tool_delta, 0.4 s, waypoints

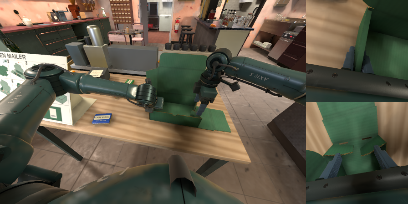R 208 331 333, -1 100 1, -20 1 -98, 78. L 2 387 384, 12 82 55, 98 -1 -20, 14. Base. Head 11 43. Camera 409, 0 68 73, 100 0 0

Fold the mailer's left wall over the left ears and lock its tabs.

R510498494500500501501 L503499499501504501486 B500500500
